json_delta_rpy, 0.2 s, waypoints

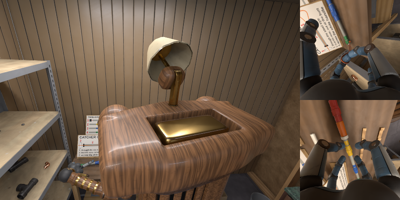R 614 140 125, 0 1 -100, -44 90 1, 50, tips 0 -35 178, 35 0 179, 0 34 178, -35 0 178. L 517 523 116, 72 -9 -69, -67 -34 -66, 0, tips 0 7 163, 121 0 174, 0 -8 163, -121 0 174. Base. Camera -453 298 1127, 86 -33 -39, -33 -94 5

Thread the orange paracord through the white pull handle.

{"right": {"position": {"x": -12.8, "y": -52.5, "z": -0.9}, "rotation": {"roll": -0.6, "pitch": 0.6, "yaw": -7.0}, "thumb": {"thumb_x": 0.0, "thumb_y": 0.1, "thumb_z": 0.0}, "index": {"index_x": 0.6, "index_y": 0.1, "index_z": 0.0}, "middle": {"middle_x": -0.1, "middle_y": 0.6, "middle_z": 0.0}, "ring": {"ring_x": -0.5, "ring_y": 0.2, "ring_z": 0.1}}, "left": {"position": {"x": -22.4, "y": -1.8, "z": -20.1}, "rotation": {"roll": 7.1, "pitch": 1.2, "yaw": -1.5}, "thumb": {"thumb_x": 0.0, "thumb_y": -2.9, "thumb_z": -2.5}, "index": {"index_x": 0.7, "index_y": 0.0, "index_z": 0.2}, "middle": {"middle_x": 0.1, "middle_y": 4.6, "middle_z": -3.5}}}
